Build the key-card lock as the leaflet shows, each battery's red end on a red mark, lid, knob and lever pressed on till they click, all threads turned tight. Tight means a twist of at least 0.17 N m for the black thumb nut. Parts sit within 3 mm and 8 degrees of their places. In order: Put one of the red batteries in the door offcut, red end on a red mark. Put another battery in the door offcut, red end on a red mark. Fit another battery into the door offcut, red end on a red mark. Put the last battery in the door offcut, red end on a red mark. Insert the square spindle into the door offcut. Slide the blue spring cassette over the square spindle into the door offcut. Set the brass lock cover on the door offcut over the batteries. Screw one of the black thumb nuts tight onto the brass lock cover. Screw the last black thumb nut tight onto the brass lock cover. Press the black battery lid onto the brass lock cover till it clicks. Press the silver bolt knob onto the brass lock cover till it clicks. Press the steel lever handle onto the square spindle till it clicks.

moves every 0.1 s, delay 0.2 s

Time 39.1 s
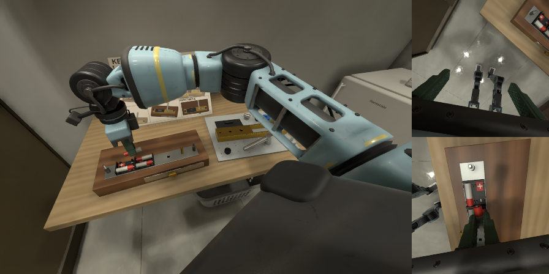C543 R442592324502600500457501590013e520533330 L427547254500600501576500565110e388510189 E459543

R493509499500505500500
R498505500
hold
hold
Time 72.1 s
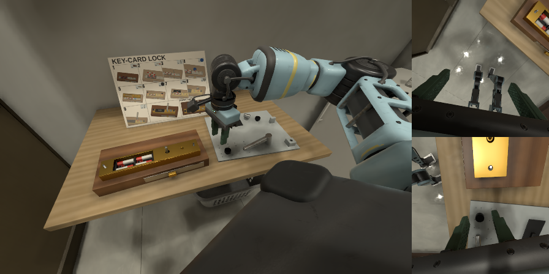C543 R514594340500600500450500587042e590541334 L427547254500600501576500565110e388510190 E460543

R510515502e508501496
R505508501
hold
hold
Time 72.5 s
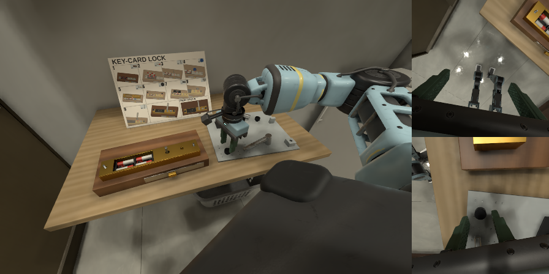C543 R521605342500600499449501586042e597545331 L427547254500600501576500565110e388510189 E459543

R500500500
hold
R500504500
R500512500
R500517500
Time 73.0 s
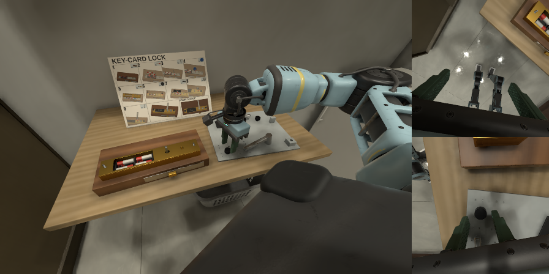C543 R522605342500600499449501586042e597544331 L427546254500600501576500565110e388510189 E460543

R499516501
R500512500
R500505500
hold
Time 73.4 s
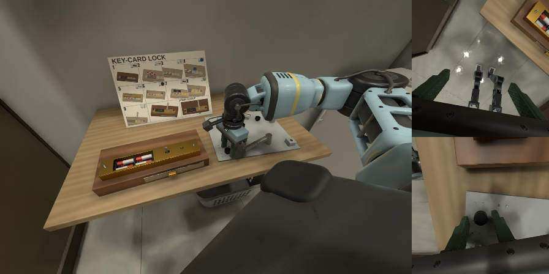C543 R522611342500600499449501586042e597546331 L427546254500600501576500565110e388510189 E460543

R500500500500500500460
R500500500500500500460
R500500500500500500462
hold
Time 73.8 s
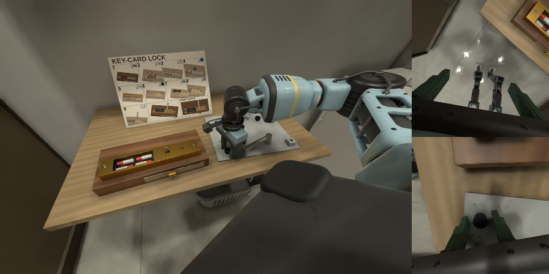C543 R522613342500600499449501586038e597546331 L427546254500600501576500565110e388510190 E460543

hold
hold
R499493500500498500500
R497486500500493500500
R492481499500478499500
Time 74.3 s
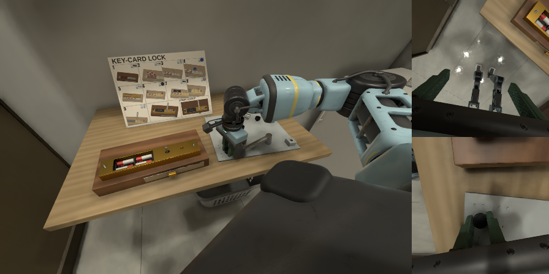C543 R522613342500600499449501586024e597546331 L427546254500600501576500565110e388510190 E460543

R487480498500463500500
R485480498500456500500e487491506
R484480498500455500500
R483481498500455500500
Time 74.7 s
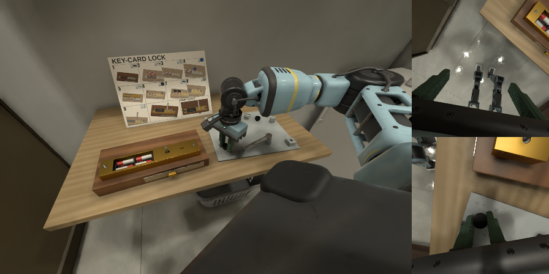C543 R518605341500600499425501566024e594545332 L427546254500600501576500565110e388510190 E459543

R483484497500455500500
R482485497500455500500
R481487497500455500500e480492507
R480489498500456500500e480491506
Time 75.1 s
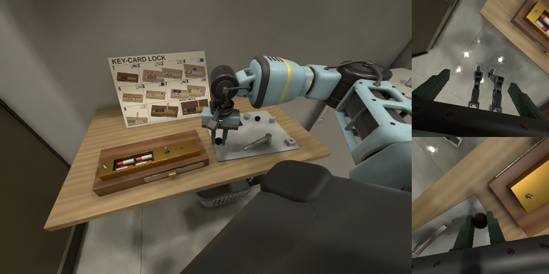C543 R511598341500600499400500503024e587542335 L427547254500600501576500565110e388510190 E460543

R479491497500456500500
R478494497500455500500
R477497497500455500500
R478498497500458500500
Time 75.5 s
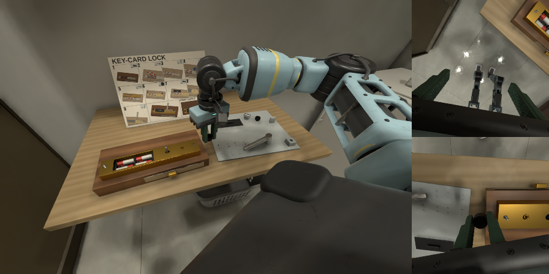C543 R502592339501600499420500440024e579539338 L427546254500600501576500565110e388510190 E460543

R480499497500463500500e480496503
R485499498500472500500
R490499499500483500500
R496501499500492500500
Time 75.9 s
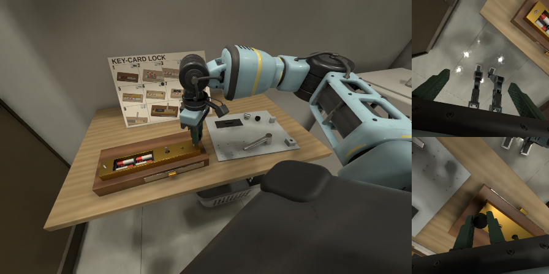C543 R493592338501600499471500404024e569539340 L427547254500600501576500565110e388510190 E460543

hold
hold
hold
R500505500
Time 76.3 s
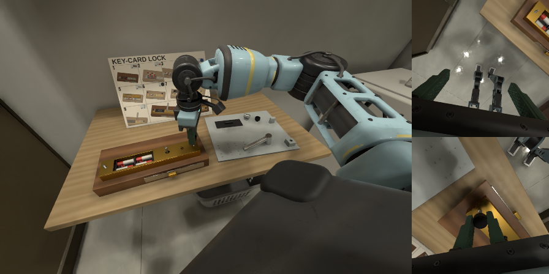C543 R490592338501600499487500401024e566539340 L427547254500600501576500565110e388510190 E460543

R500510500
R500511500
R500509500500499501500
R500506500
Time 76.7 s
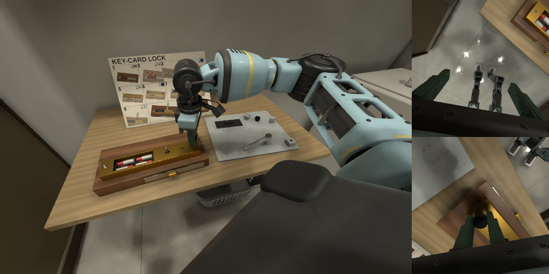C543 R490594338501600499487500401024e566540340 L427547254500600501576500565110e388510190 E460543

hold
hold
R500500501500523500500
R500500501500546500500
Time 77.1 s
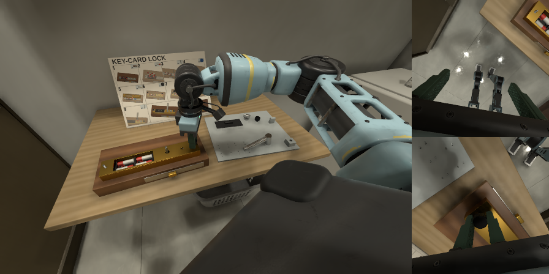C543 R490596338500600499488499401024e567541340 L427547254500600501576500565110e388510190 E460543

R500500501500554500500e499498500
R500500501500555500500
R500500501500556500500e499497500
R500500501500555500500
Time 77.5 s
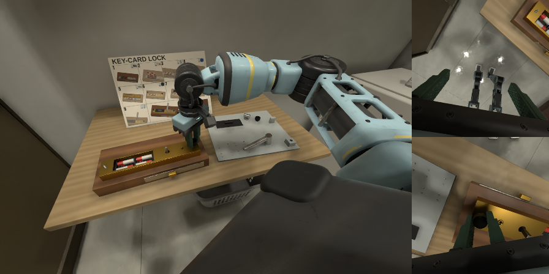C543 R490596338500600500431500428024e567540340 L427546254500600501576500565110e388510190 E460543

R500500501500555500500
R500500501500555500500e500497500
R500500501500555500500
R500500501500555500500
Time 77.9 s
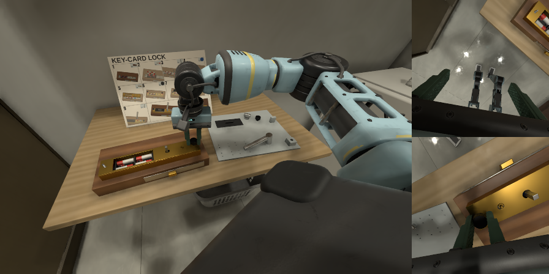C543 R491595337500600500400500503024e567539340 L427546254500600501576500565110e388510189 E460543

R500500501500554500500e500496500
R500500501500555500500
R500500501500555500500
R500500501500555500500
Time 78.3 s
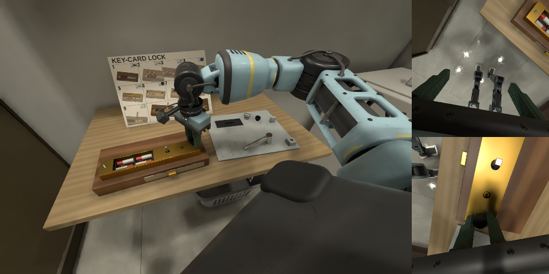C543 R490595338501600500434500575024e567538340 L427546254500600501576500565110e388510190 E460543

R500500501500555501500e501497500
R500500501500555501500
R500500501500554500500
R500500501500555500500e500498501
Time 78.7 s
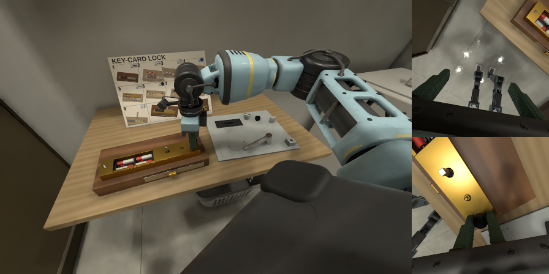C543 R490596338501600500511500599024e567538340 L427546254500600501576500565110e388510190 E460543

R500500501500555500500
R500500501500555500500e500497500
R500500501500555501500
R500500501500555501500e500496499 Le501499500
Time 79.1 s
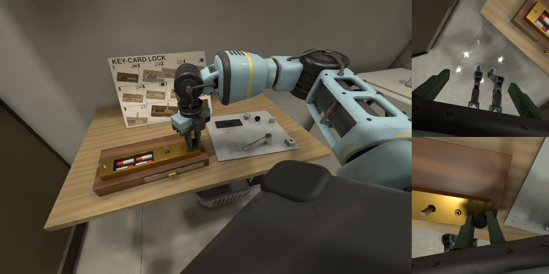C543 R490596338501600500581499559024e567538340 L427547254500600501576500565110e388510190 E460543

R500500501500555500500
R500499501500555500500
R500499501500554501500
R500499501500554500500e500496499 Le500500500
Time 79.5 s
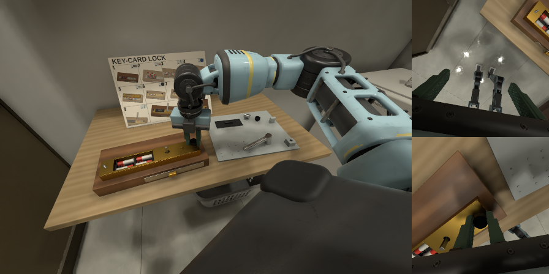C543 R490596338501600500598499480024e566536340 L427547254500600501576500565110e388510189 E460543

R500499501500555500500
R500499501500551500500
R500499501500532500500
hold
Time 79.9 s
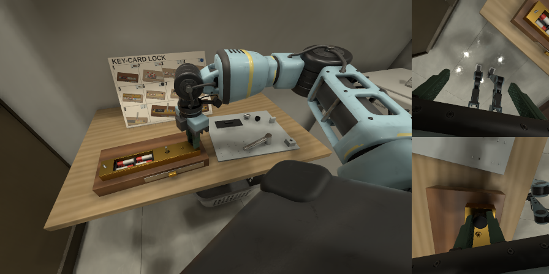C543 R490596338501600499552499415024e566536340 L427547254500600501576500565110e388510189 E460543

hold
hold
R500499501500477500512e500498500
R500499501500454500500 Le500501501
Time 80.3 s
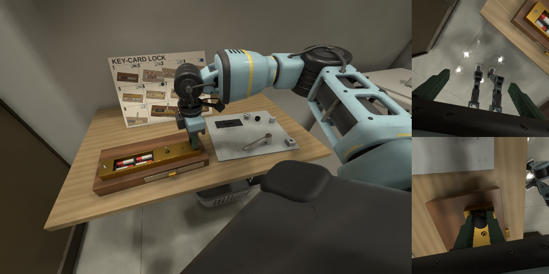C543 R490596338501600499536499407024e566536340 L427547254500600501576500565110e388510189 E460543

R500500500500446500500e499501500
R500501500500445500500
R499499500501445500500
R501501499500446500500e500502500
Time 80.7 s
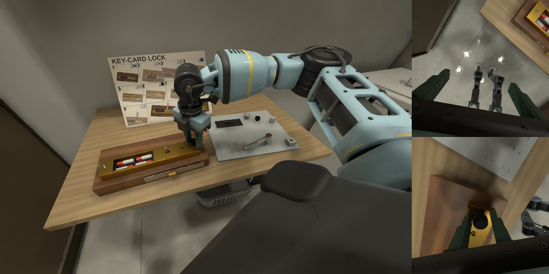C543 R490596338501600500585499447036e566536339 L427547254500600501576500565110e388510189 E460543

R500500500500445500500
R500500500500445500500
R500500500500446500500e500501500
R500500500500446500500
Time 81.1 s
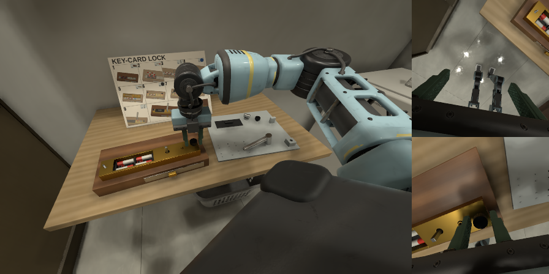C543 R490596338501600500596499527036e567537340 L427546254500600501576500565110e388510189 E460543

R500500500500445500500
R500501500500445500500e501501501
R500500500500445500500
R500499500500446500500
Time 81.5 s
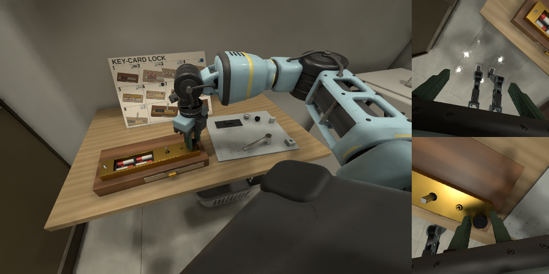C543 R490596338501600500545500589036e567538340 L427547254500600501576500565110e388510189 E460543

R500500500500446500500
R500500500500445500500e500499500
R500500500500445500500
R500500500500446500500
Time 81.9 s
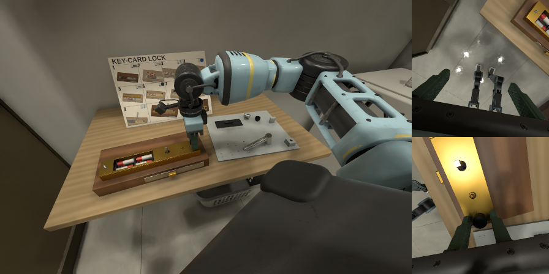C543 R490596338501600500465500594036e567539340 L427547254500600501576500565110e388510189 E460543

R500501500500446500500
R500500500500445500500e501499500
R500500500500445500500
R500499500500445500500
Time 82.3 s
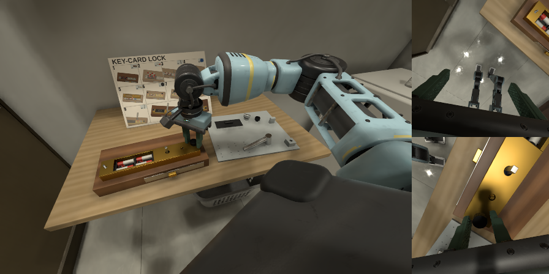C543 R490596338500600500408500538036e567540340 L427547254500600501576500565110e388510189 E460543

R500500500500446500500
R500500500500446500500
R500500500500445500500e499498500
R500500500501445500500
